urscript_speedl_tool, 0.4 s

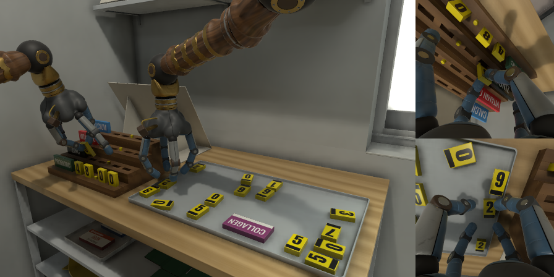R -115 322 782, 0 100 0, -34 0 94, 57, tips 0 -38 179, 38 0 179, 0 38 179, -39 0 179. L -390 263 872, 19 93 33, -52 38 -77, 8, tips 0 14 178, 116 0 177, 0 -13 179, -115 0 176. Base. Camera 377, -1 28 96, 100 2 0

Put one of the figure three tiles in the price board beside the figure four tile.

speedl(in_tool([-0.002, 0.001, 0.000, 0.00, 0.00, 0.00]), a=5) # right
rq_move(181) # right
set_thumb([0.000, 0.000, 0.000]) # right
set_index([0.000, 0.000, 0.000]) # right
set_middle([0.000, 0.000, 0.000]) # right
set_ring([0.000, 0.000, 0.000]) # right
speedl(in_tool([0.002, -0.002, 0.003, 0.00, 0.00, 0.00]), a=5) # left
rq_move(255) # left
set_thumb([0.000, 0.000, 0.000]) # left
set_index([0.000, 0.000, 0.000]) # left
set_middle([0.000, 0.000, 0.000]) # left
set_ring([0.000, 0.000, 0.000]) # left
set_base([0.000, 0.000, 0.000])
